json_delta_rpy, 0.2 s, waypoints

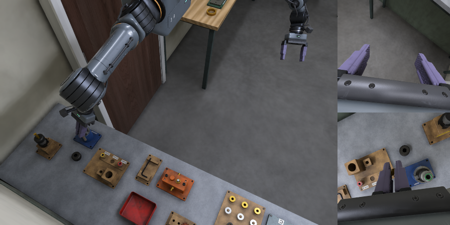R -128 -561 1053, -12 -49 -86, -97 24 0, 11. L 605 286 1063, 25 -70 -67, -90 -43 12, 94. Base. Camera 486 -853 2018, -27 48 -83, 89 45 -3

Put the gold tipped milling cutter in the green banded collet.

{"right": {"position": {"x": -66.2, "y": 44.7, "z": 5.2}, "rotation": {"roll": -0.1, "pitch": -0.4, "yaw": -5.7}, "grip": 0.00}, "left": {"position": {"x": -0.2, "y": -0.2, "z": 0.4}}, "base": {"forward": 0.2, "left": 0.1, "turn_left": 0.0}}
